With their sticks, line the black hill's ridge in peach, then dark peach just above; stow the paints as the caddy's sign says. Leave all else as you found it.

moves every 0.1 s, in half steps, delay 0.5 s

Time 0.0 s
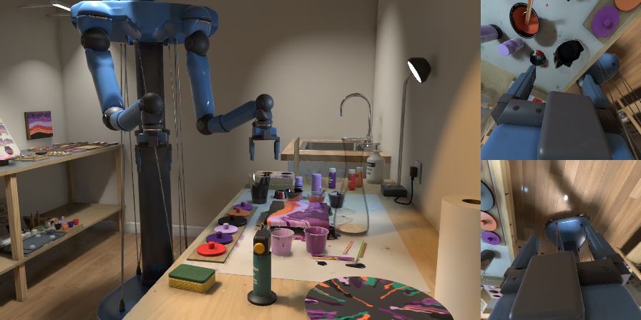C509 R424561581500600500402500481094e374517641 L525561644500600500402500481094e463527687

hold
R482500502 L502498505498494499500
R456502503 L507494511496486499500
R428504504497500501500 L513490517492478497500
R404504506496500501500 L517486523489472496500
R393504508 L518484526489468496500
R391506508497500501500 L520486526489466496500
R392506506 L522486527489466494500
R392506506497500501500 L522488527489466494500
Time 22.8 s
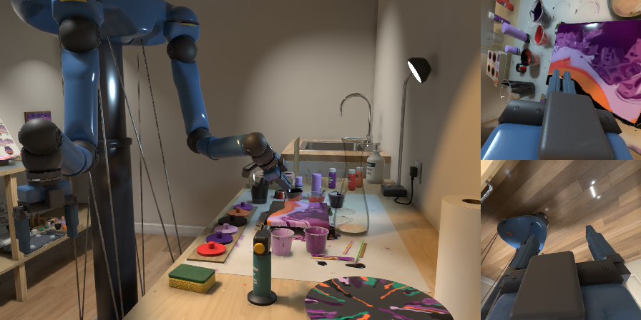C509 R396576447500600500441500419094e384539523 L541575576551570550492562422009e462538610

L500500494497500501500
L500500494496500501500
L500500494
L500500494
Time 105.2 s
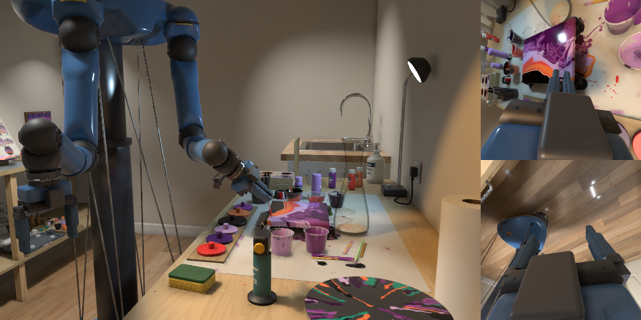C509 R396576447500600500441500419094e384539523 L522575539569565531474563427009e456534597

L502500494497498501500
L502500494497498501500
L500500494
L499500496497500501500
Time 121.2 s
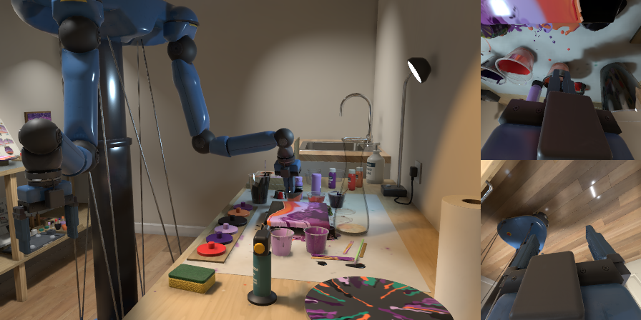C509 R396576447500600500441500419094e384539523 L550590622516594530408503540009e464540627

L489440496496494501500
L490454516492484499500
L491472550484468496500
L488486581477454494500
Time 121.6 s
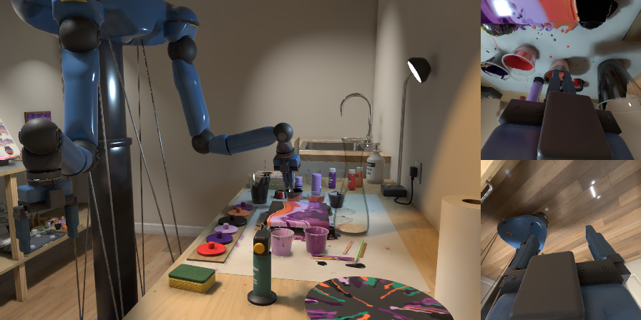C509 R396576447500600500441500419094e384539523 L549583620516594530408503540009e464540627

L486494599475446493500
L485498605475444493500
L484496605476442491500
L482494604476442489500
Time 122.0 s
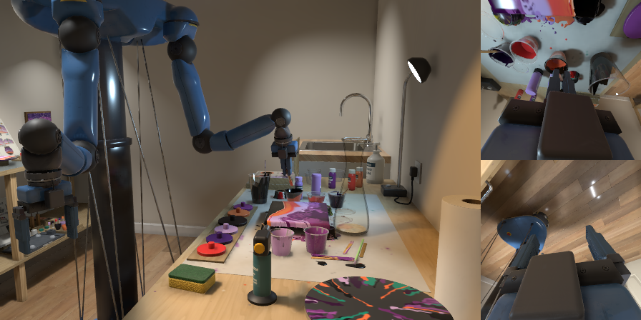C509 R396576447500600500441500419094e384539523 L546571621515595526405506532009e465540627

L480490603476442489500
L478488603478444490500
L474486601478446490500
L472486601478448490500
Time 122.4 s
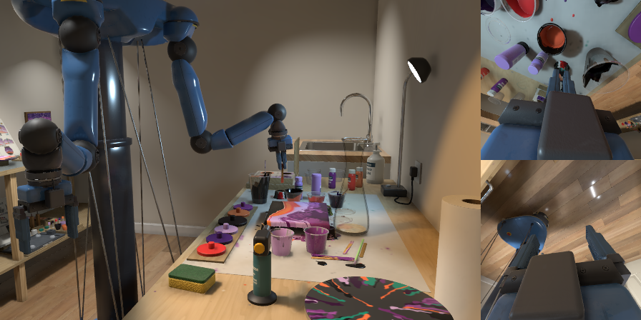C509 R396576447500600500441500419094e384539523 L543570643512599512401513489009e462541633

L468484601481450489500
L464482600481450489500
L458480598481452489500
L457482595481456489500
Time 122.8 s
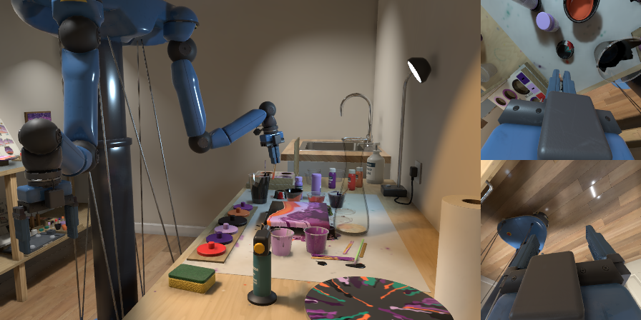C509 R396576447500600500441500419094e384539523 L539568665517598500417515446009e460541638

L456488593481458487500
L456494586483460488500
L467510562488472491500
L481522536496484494500
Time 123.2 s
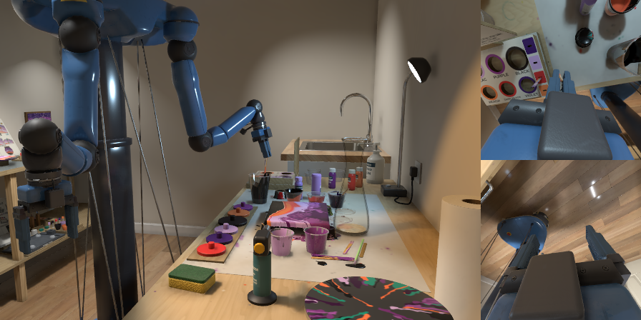C509 R396576447500600500441500419094e384539523 L531564687528596493445510417009e459541644

L491518514
L497506503500498500500
hold
hold
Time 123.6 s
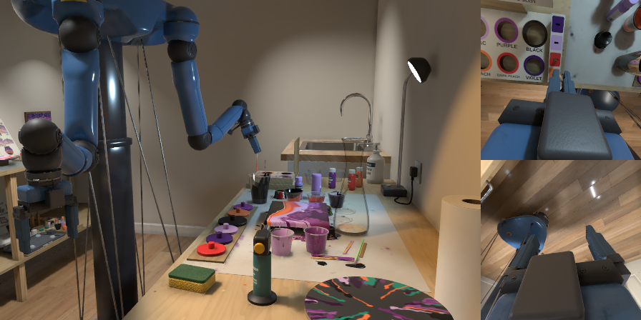C509 R396576447500600500441500419094e384539523 L521563708540591490475500403009e457539652

L500512500
L497522501501500498500
L501522498
L505516498
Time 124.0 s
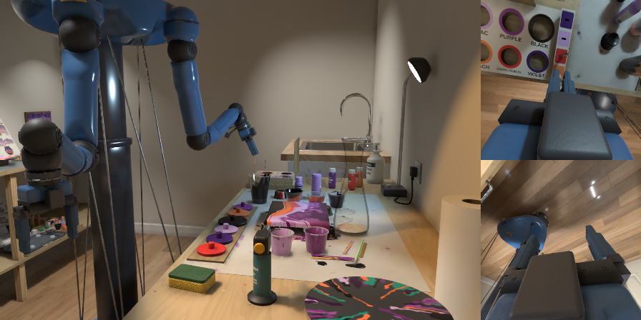C509 R396576447500600500441500419094e384539523 L520565710541591491478500402009e456540651

L504512499
L500508500
L497504501
hold
